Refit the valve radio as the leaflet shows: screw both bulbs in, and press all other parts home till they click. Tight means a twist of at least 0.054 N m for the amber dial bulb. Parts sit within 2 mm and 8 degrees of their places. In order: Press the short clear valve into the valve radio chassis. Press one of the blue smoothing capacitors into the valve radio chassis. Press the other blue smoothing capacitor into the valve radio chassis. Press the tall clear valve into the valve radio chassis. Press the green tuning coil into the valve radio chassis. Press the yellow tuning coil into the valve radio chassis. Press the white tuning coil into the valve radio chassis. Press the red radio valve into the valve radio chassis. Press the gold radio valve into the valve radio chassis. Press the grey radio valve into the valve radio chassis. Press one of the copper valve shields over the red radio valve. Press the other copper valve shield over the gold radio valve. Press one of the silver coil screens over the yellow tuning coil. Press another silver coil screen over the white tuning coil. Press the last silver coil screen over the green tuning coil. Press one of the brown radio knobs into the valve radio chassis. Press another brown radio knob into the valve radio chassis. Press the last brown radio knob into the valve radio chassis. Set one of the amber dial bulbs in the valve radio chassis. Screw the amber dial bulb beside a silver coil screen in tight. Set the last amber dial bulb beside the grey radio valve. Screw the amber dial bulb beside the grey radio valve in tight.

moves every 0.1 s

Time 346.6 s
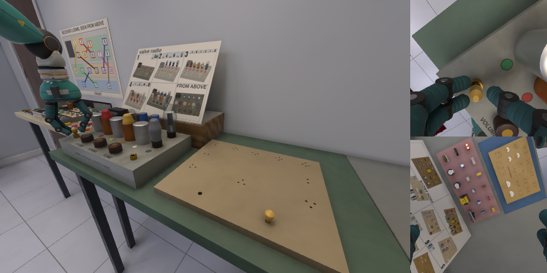C523 R596475191501600500434500575126t500425646i512574647m488574647e582441121 L393542365500600501586500551017t500517645i512484647m488483646e382444301 E549523

L499500501499443500500e503497503
L498500501500443500500
L498500501500443499500
L498500500500443499500e503496502
L498500500500444500500
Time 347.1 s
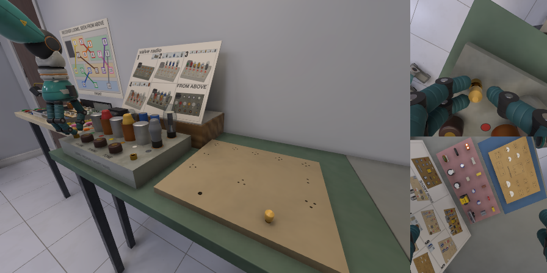C523 R596475191501600500434500575126t500425646i512574647m488574647e582441121 L392542365500600500494500600017t500517645i512484647m488483646e384442303 E549523

L499500500500444500500
L499500499499444500500e503497502
L499500498499443499500
L499500498500443499500
L499500498500444500500
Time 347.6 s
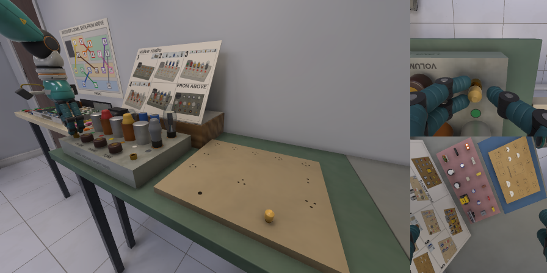C523 R596475191501600500434500575126t500425646i512574647m488574647e582441121 L391542364500600500414500552017t500517645i512484647m488483646e386439304 E549523

L499500498500444500500e503496501
L500500499500443500500
L501499499500443499500
L501500498499446499500e502497501
L501500499500454499500
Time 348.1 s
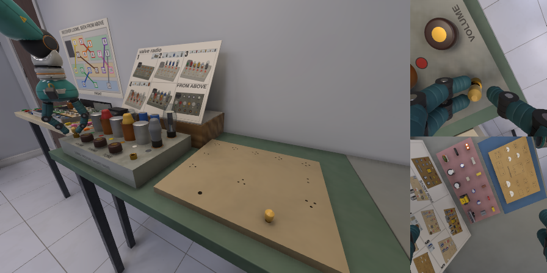C523 R596474191501600500434500575126t500425646i512574647m488574647e582441121 L391541364500600500414500450017t500517645i512484647m488483646e388436305 E549523

L500500499500465500500
L500500499500481500500
hold
hold
hold
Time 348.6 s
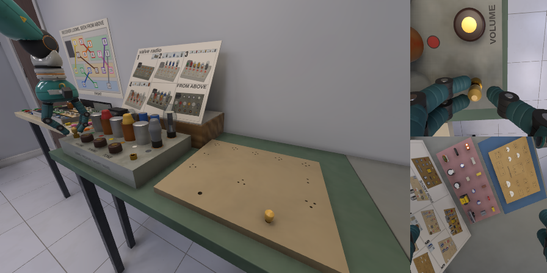C523 R596475191501600500434500575126t500425646i512574647m488574647e582441121 L392542363500600500443500418017t500517645i512484647m488483646e389435305 E549523

L500500500499501500500t500495500i500505500m500505500
L500500500500502500500
L500500500500503500500t500495500i500505500m500505500
L499500500500503500500t500495500i500505500m500505500
L499500500500503500500t500495500i500501500m500505500
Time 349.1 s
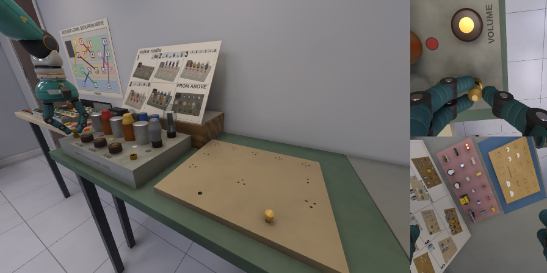C523 R596475191501600500434500575126t500425646i512574647m488574647e582441121 L392542363500600500439500421007t500512646i512488647m488488647e389436305 E549523

L500500500500505500500t500495500m500500499
L499500500500515500500t500496498i500505498m500503498
L499500500500527501500t500493496i500509496m500506497
L499500501500540501500t500493496i500510496m500509497e496505498
L499500502500550500500t500493496i500510496
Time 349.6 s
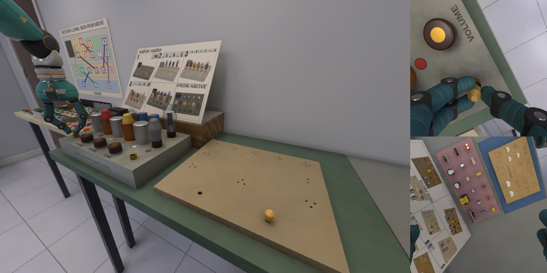C523 R596475191501600500434500575126t500425646i512574647m488574647e582441121 L391542364500600500409500459004t500510645i512489646m488489646e388436305 E549523

L499500502500556500500t500492496
L500500502501557500500t500490496i500509497m500508497e495505498
L500500502501556500500t500489495i500510496m500509496
L500500501500557501500i500510496m500510496
L501500501500557501500e497506498
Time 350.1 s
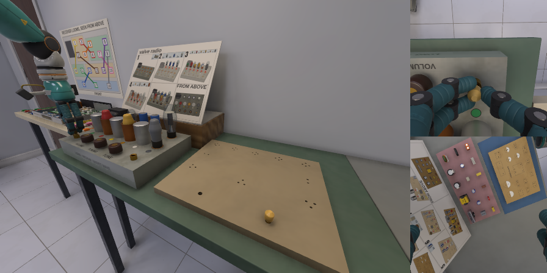C523 R596475191501600500434500575126t500425646i512574647m488574647e582441121 L391542365500600500415500553003t500510645i512490646m488489646e386439304 E549523

L501500501500556500500
L501500501501556500500
L502500500501556501500e495504497
L502500500500556501500
L502500499500556500500
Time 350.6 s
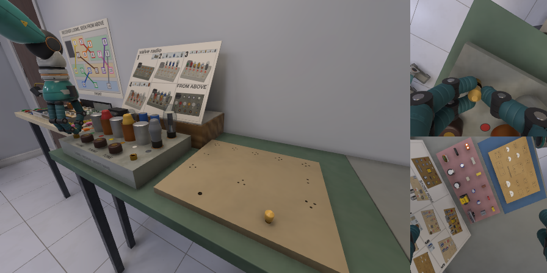C523 R596475191501600500434500575126t500425646i512574647m488574647e581441121 L392542365500600500516500599003t500510645i512490646m488490646e384442303 E549523

L501500499500557500500e496505496
L501500499500557500500
L501500498501556500500
L501500498501556500500e495505495
L501500498500556501500
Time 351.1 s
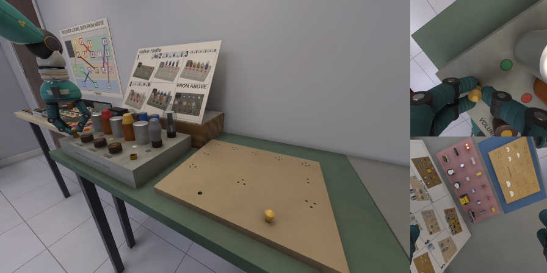C523 R596475191501600500434500575126t500425646i512574647m488574647e582441121 L393542365500600500590500543003t500510645i512490646m488490646e382444301 E549523

L500500498500557501500e496506496
L500500498500557500500
L499500497500556500500
L498500498501556500500e495506495
L498500498501556500500
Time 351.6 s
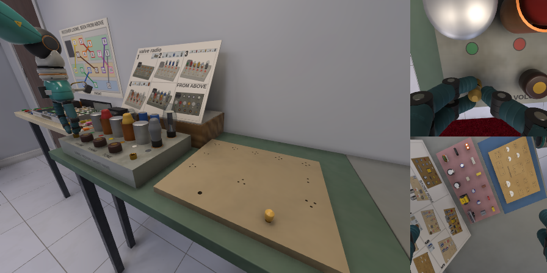C523 R596474191501600500434500575126t500425646i512574647m488574647e582441121 L393542363500600500574500432003t500510645i512490646m488490646e380447299 E549523

L498500498500557500500e496506496
L498500499500554501500
L498500499500545500500
L498500499500534500500e497505497
L499500499500518500500
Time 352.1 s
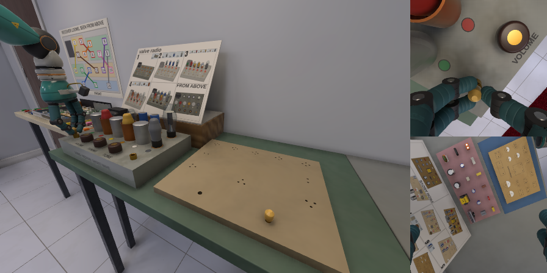C523 R596474191501600500434500575126t500425646i512574647m488574647e582441121 L392542363500600500500500400002t500510645i512490646m488490646e378449297 E549523

L499500499500506500500
hold
hold
Lt500490496i500508497m500508497
L500500500500498500500t500497498i500502499m500502499
L500500500500497500500t500505500i500496500m500496500
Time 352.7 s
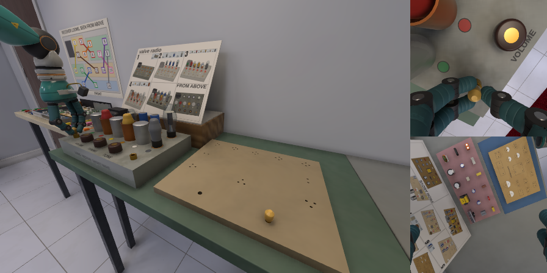C523 R596475191501600500434500575126t500425646i512574647m488574647e582441121 L392542363500600500499500400004t500510645i512490646m488489646e378450297 E549523

L500500500500495500500t500508500i500494500m500494500
L500500500500486500500t500508501i500493500m500494500
L501500500500474500500t500505501m500495501
L501500500499461500500i500496500m500498500e502497502
L502500501500452500500i500499500
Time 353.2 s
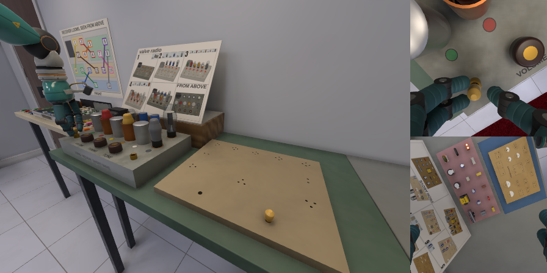C523 R596474191501600500434500575126t500425646i512574647m488574647e582441121 L392542363500600500537500407018t500518646i512482646m488483647e379449298 E549523

L502500502500448500500i500501500
L501500501500447499500e503496503
L501499502500446499500
L501500502500446500500e503497503
L501500502500446500500
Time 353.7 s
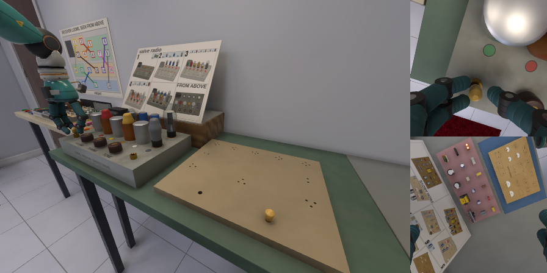C523 R596474191501600500434500575126t500425646i512574647m488574647e582441121 L393542364500600500600500492018t500518646i512483646m488483646e381446300 E549523

L500500502500447499500
L499500502500447499500e503496503
L499500502499447500500
L499500501499447500500
L499500501500446500500e502497502
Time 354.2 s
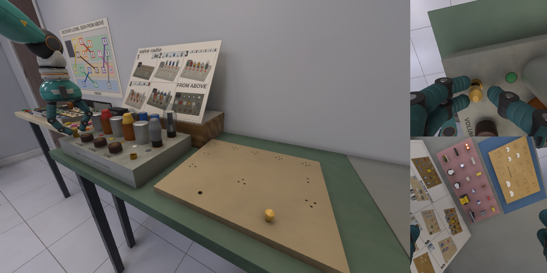C523 R596474191501600500434500575126t500425646i512574647m488574647e582441121 L393542365500600500559500581018t500518646i512483646m488483646e383443302 E549523

L499500501500446500500
L499500500500447499500
L498500500500447500500
L498500500500447500500e502497501
L499500500500446499500
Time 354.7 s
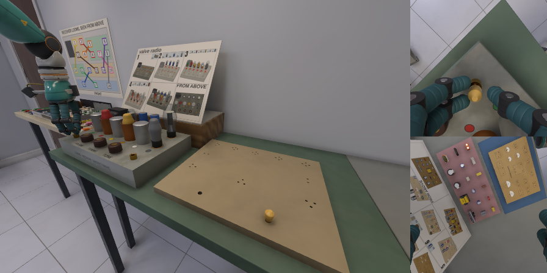C523 R596475191501600500434500575126t500425646i512574647m488574647e582441121 L392542365499600500473500596018t500518646i512483646m488483646e385441303 E549523

L498500499500446499500
L498500498499447500500e503496502
L499500498499447500500
L499500499500447500500
L500500499500449499500e502497501
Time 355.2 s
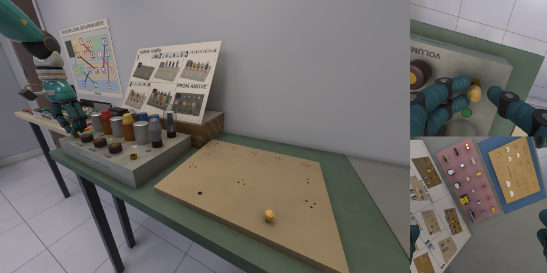C523 R596475191501600500434500575126t500425646i512574647m488574647e582441121 L391542364500600500402500518018t500518646i512483646m488483646e387438304 E549523

L500500498500456499500
L500499499500468500500
L500500499500483500500
L500500500500494500500
hold
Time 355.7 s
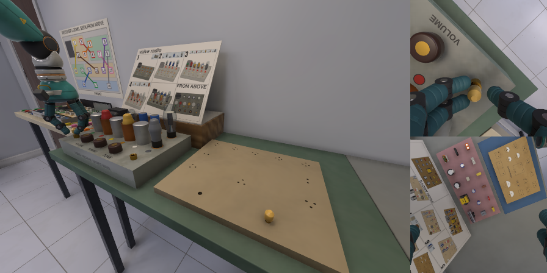C523 R596475191501600500434500575126t500425646i512574647m488574647e581441121 L391542364500600500403500477018t500518646i512483646m488483646e387437305 E549523

hold
L501500500500502500500t500495500i500504500m500503500
L501500501500503500500m500504500
L501500501500503500500t500494500i500505500
L500500500500503500500t500494500i500505500m500504500
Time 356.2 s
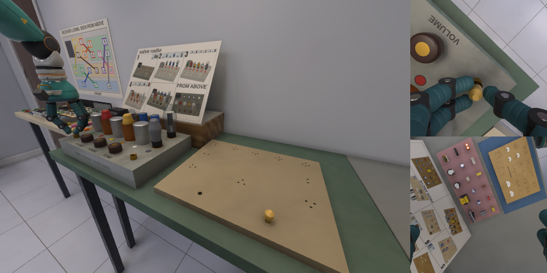C523 R596475191501600500434500575126t500425646i512574647m488574647e581441121 L391542364500600500402500481009t500513646i512487647m488486646e387437305 E549523

L500500500t500495500i500505500m500504500
L500500500500504500500t500499500i500501500m500504501
L500501501500516500500i500500499m500502500
L500501501500529500500t500492496i500506497m500504498
L500501501500542500500t500485493i500511496m500508496e496506498
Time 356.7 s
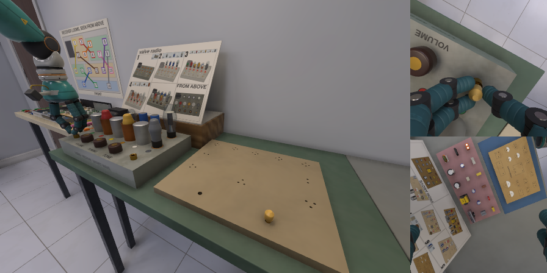C523 R596475191501600500434500575126t500425646i512574647m488574647e581441121 L391542364500600500401500514005t500511646i512488646m488489646e387438305 E549523

L500500502500552501500t500485493
L501500502500557501500t500486493i500511496
L502500502500558500500t500485493i500512495m500509496e496505498
L502500501500558500500t500483492i500514494m500511495
L502500501501558500500t500482491
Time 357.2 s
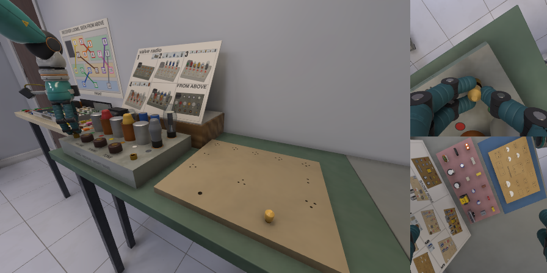C523 R596474191501600500434500575126t500425646i512574647m488574647e582441121 L392542365500600500455500589002t500509645i512489646m488490646e385441304 E549523

L502500500501558500500e496505497
L502500500500557500500m500511495
L502500499500557501500e496505497
L502500499501557501500
L502500499501554500500t500488494i500510496m500507497
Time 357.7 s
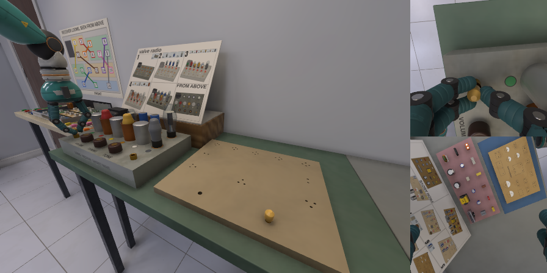C523 R596474191501600500434500575126t500425646i512574647m488574647e582441121 L393542365500600500567500575001t500509645i512489646m488491645e383443303 E549523

L501500498500549500500e496505496
L501500499500541500500t500487494i500511496m500507497
L500500499500532500500t500485493i500513495m500508497
L500500500500522500500t500484492i500515494m500508496
L499500500500514500500t500484491i500516493m500508496
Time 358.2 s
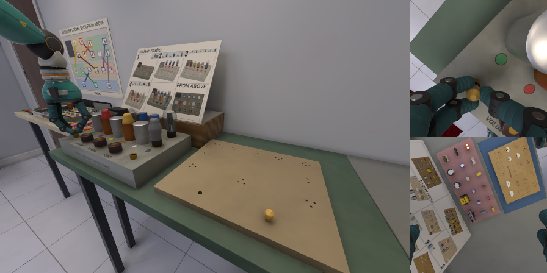C523 R596474191501600500434500575126t500425646i512574647m488574647e582441121 L394542364500600500597500523000t500508645i512487647m488493645e382444301 E549523

L500500500500493500500m500508496
hold
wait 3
L499500500t500487493i500514494m500506497
Lt500497497i500506497m500499499
Lt500508500i500496499m500491501
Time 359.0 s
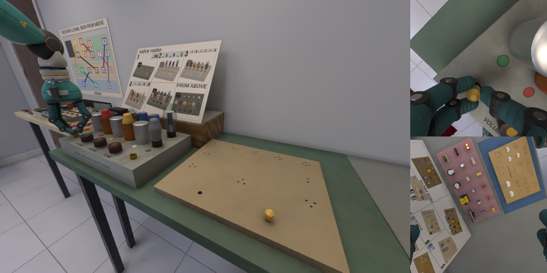C523 R596474191501600500434500575126t500425646i512574647m488574647e582441121 L394542364500600500595500531002t500509644i512488646m488493644e382444302 E549523

Lt500512501i500493500m500488502
L499499500t500512502i500492501m500486503
L499497500t500508501i500493501m500487503
L500490500t500503500i500497500m500495501
L503483500t500499500i500501500m500501500
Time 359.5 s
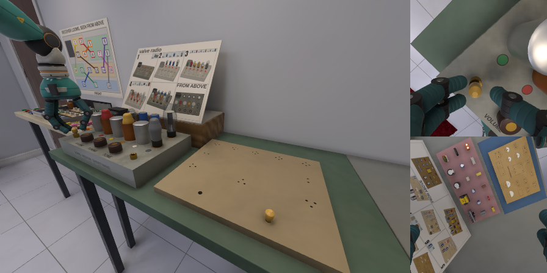C523 R596474191501600500434500575126t500425646i512574647m488574647e582441121 L393539364500600500595500531025t500521645i512480647m488479647e382444301 E549523

L509478496
L518477490500499500500e494496486
L533483482500496500500e495496488
L545492477500492500500e499495493
L551499473499488500500e502495499
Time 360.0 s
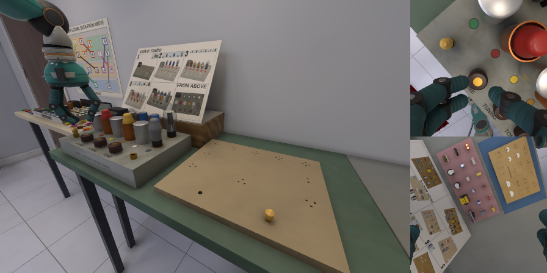C523 R596474191501600500434500575126t500425646i512574647m488574647e582441121 L410530356500600501592500539021t500519646i512481647m488481647e380440295 E549523

L552504473499486499500e504497505
L553505473500483499500e506498510
L553505472500482500500e508499515
L552505472499481500500e511502520
L552505473499481499500e514504524
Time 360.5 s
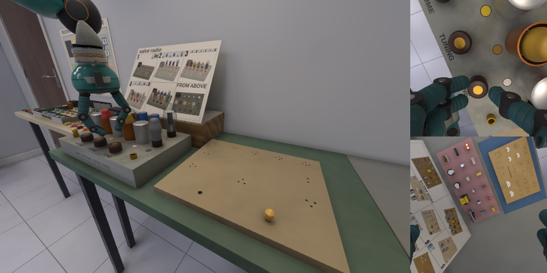C523 R596474191501600500434500575126t500425646i512574647m488574647e582441121 L439533341499600500575500567021t500519646i512481647m488481647e384440301 E549523

L553505473500481499500e518506529
L552505473500481499500e522508533
L552505473499481499500
L552505472499481499500
L552505473500481500500
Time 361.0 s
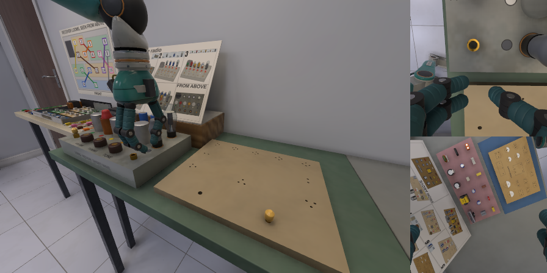C523 R596474191501600500434500575126t500425646i512574647m488574647e582441121 L466536327500600500550500586021t500519646i512481647m488481647e398445320 E549523

L553505473500481500500
L553505472500481499500
L552504472500481499500e560515529
L553504472499481499500e566514523
L553505473499482499500e566514517
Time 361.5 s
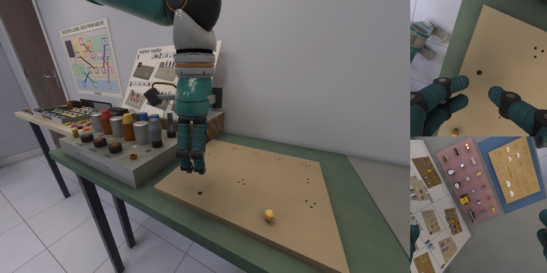C523 R596474191501600500434501575126t500425646i512574647m488574647e582441121 L498539311500600500514500599021t500519646i512481647m488481647e430454339 E549523

L552506473499484500500
L551506473500487500500
L548507475500490499500
L541510478500494499500
L526513486e533510494
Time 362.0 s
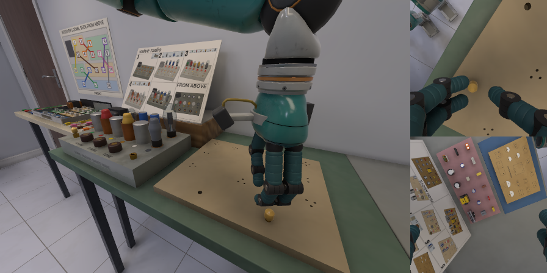C523 R596474191501600500434500575126t500425646i512574647m488574647e582441121 L523543297500600500495500600021t500519646i512481647m488481647e464463341 E549523

L513514493
L505508498
hold
L500500500
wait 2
L499503501
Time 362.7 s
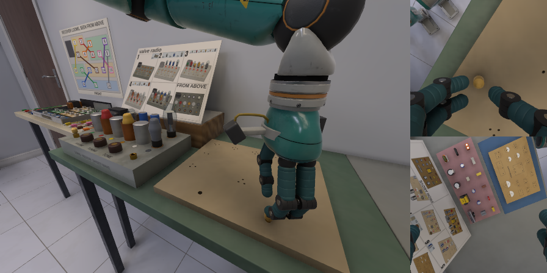C523 R596474191501600500434500575126t500425646i512574647m488574647e582441121 L525546296500600500495500600021t500519646i512481647m488481647e468465339 E549523

L500506502
L501509502
L501511502i500501500
L500512501t500496499i500503499m500503499
L500511501t500497500i500504500m500504500
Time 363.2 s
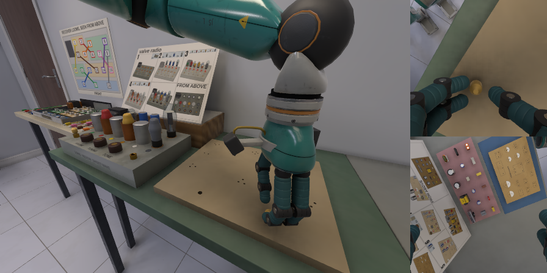C523 R596474191501600500434500575126t500425646i512574647m488574647e582441121 L525552297500600500495500600020t500519645i512482647m488482647e469468339 E549523

L500509500t500497499i500502499m500502499
L500507500t500495498i500504499m500504499
Lt500499500i500501500m500501500
Lt500497499i500503499m500503499
Lt500500502i500501501m500501501
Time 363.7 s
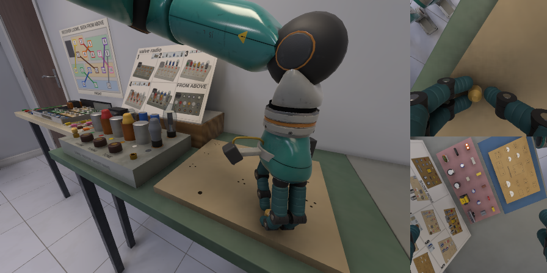C523 R596474191501600500434500575126t500425646i512574647m488574647e582441121 L525555297500600500495500600012t500515644i512486646m488486646e469470339 E549523

Lt500497501i500503501m500503501
Li500503501m500503501
Lt500495500i500505500m500505500
Lt500499500i500506500m500506500
Lt500498499i500502499m500502499
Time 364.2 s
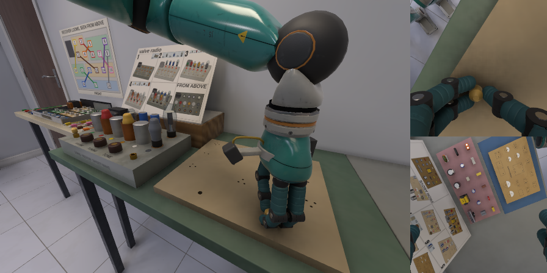C523 R596474191501600500434500575126t500425646i512574647m488574647e582441121 L525554297500600500495500600006t500512646i512489647m488488647e469470339 E549523

Lt500494497i500504498m500504498
Lt500490496i500505497m500506497
Lt500490496i500506497m500507497
Lt500490496i500507497m500508497
hold
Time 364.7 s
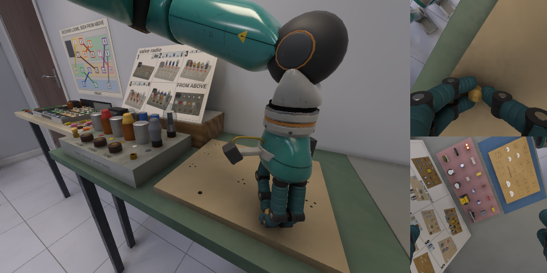C523 R596474191501600500434500575126t500425646i512574647m488574647e582441121 L525554297500600500495500600004t500510645i512490646m488489647e469470339 E549523

hold
L500491500
L497482501500499500500
L487475505500496500500
L475472512500492500500
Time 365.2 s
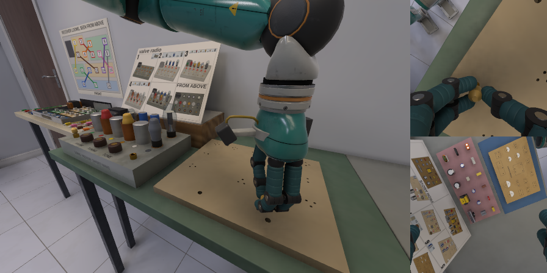C523 R596474191501600500434500575126t500425646i512574647m488574647e582441121 L521546299500600500491500600004t500510645i512490646m488489647e465466340 E549523

L463476518500484500500e454477505
L454482522499476500500e443479502
L449486524499471500500e436482497
L448490524500470501500e435484492
L448490525500470501500e435483484
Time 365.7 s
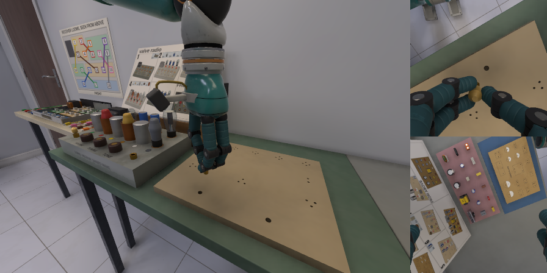C523 R596474191501600500434500575126t500425646i512574647m488574647e582441121 L495537311500600500445500584004t500510645i512490646m488489647e434455340 E549523

L448490525500469500500
L448490525500469500500
L448490525499470501500
L449490524499471501500
L450492524500474500500
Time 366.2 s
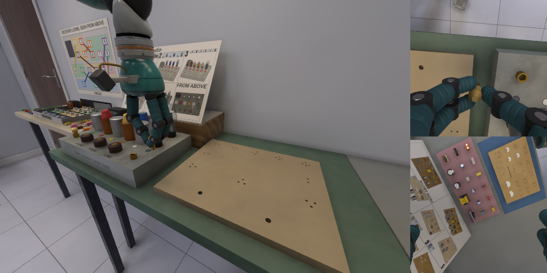C523 R596474191501600500434500575126t500425646i512574647m488574647e582441121 L467531325500600500409500540003t500510645i512490646m488489647e400445322 E549523

L455496522500481500500
L463501518500489501500e477494473
L479507511500495501500
L491511505
L497508502
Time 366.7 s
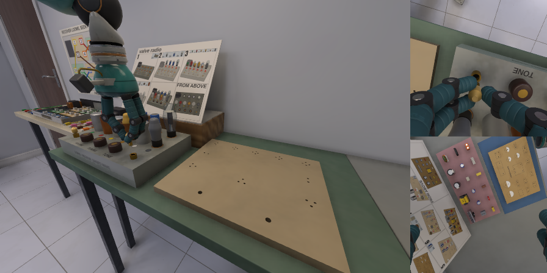C523 R596474191501600500434500575126t500425646i512574647m488574647e582441121 L453534331500600500403500526003t500510645i512490646m488489647e389441310 E549523

hold
hold
hold
L501503499501500500500t500490496i500508497m500510496
L502506498502500499500t500489495i500509496
L502507498503500499500m500511495
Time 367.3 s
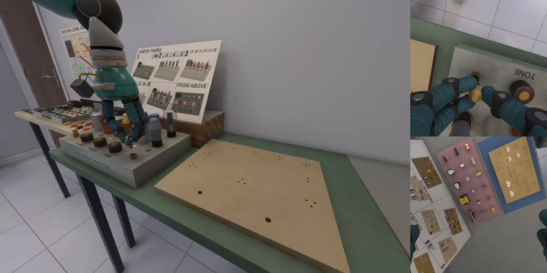C523 R596474191501600500434500575126t500425646i512574647m488574647e582441121 L453535331500600501403500526003t500510645i512490646m488489647e390442310 E549523

L501508499503500499500
L500509500
L500509500
L500507500
L500505500500502500500
